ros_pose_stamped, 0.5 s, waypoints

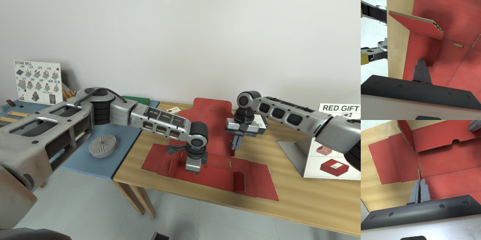R 491 -133 838, -25 -1 -97, -2 100 -1, 3. L 374 29 788, 0 1 -100, 100 3 0, 0. Base. Camera 121 20 1260, 74 18 -64, 24 -97 0
right_pose: {position: {x: 0.4914, y: -0.1328, z: 0.8376}, orientation: {x: 0.011, y: -0.992, z: 0.006, w: 0.127}}
right_gripper: {position: 0.0030}
left_pose: {position: {x: 0.3740, y: 0.0291, z: 0.7883}, orientation: {x: -0.698, y: -0.716, z: -0.003, w: 0.001}}
left_gripper: {position: 0.0000}
base: {forward: 0.0000, left: 0.0000, turn_left: 0.000}

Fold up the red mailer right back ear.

right_pose: {position: {x: 0.4461, y: -0.1329, z: 0.8220}, orientation: {x: 0.016, y: -0.990, z: 0.004, w: 0.140}}
right_gripper: {position: 0.0040}
left_pose: {position: {x: 0.3748, y: 0.0306, z: 0.7773}, orientation: {x: -0.696, y: -0.718, z: -0.001, w: 0.003}}
left_gripper: {position: 0.0002}
